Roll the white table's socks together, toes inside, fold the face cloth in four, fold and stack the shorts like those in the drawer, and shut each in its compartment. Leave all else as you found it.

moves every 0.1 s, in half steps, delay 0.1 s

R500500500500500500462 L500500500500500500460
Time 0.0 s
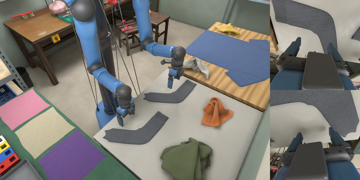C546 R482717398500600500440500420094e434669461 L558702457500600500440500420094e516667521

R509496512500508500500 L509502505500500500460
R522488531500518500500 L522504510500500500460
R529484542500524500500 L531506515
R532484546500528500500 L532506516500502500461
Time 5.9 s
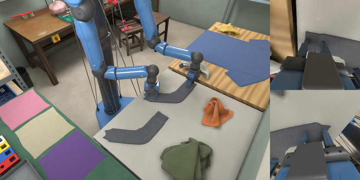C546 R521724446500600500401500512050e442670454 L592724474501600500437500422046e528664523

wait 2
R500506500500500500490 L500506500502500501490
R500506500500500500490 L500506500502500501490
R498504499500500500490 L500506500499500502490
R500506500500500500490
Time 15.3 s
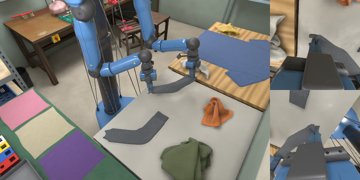C546 R518698439515598484402517511004e436670455 L589698467515598484437497423003e522666525

R480480463486500497500 L480478463486500497500
R478482462485500498500 L481480461486500497500
R475488456 L476488457
R471496449 L471496449497500498500
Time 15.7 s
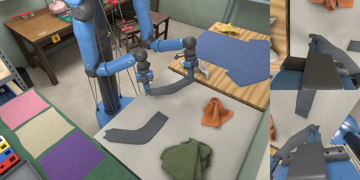C546 R513694430517595474403520510004e431669456 L584694458517595475436491423003e520667525

R469500445 L469500445
R469500445 L471500446
R468500447 L472500445
R468500447 L471500446
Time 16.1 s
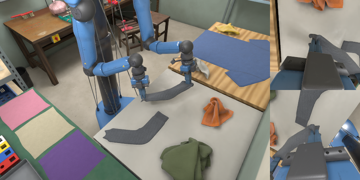C546 R506694418517595475403520510004e428669458 L577693446517595474436491424003e520666521

R469498445 L470500448
R469498445 L471500446
R468500447 L469500445
R469500445 L469498445
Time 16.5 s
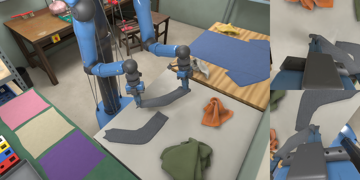C546 R500694406517595475403520510004e428669461 L571694434517595474436491424003e520664515

R469500445 L471500446
R470500448 L471500446
R470500448 L471500446
R468498447 L471500446
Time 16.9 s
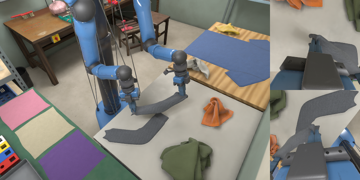C546 R493694394517595475403520510004e431669462 L564694422517595474436491424003e520662507

R469498445 L471500446500500500500
R469500445 L471500446
R468500447 L471500446
R468500447 L471498446
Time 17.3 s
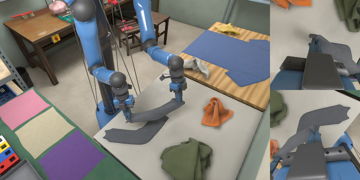C546 R486694382517595475403520510004e436670459 L557694410517595474436491424003e520658499

R468498447 L471498446
R468498447 L471500446
R471500446 L470500448
R469500445 L470500448
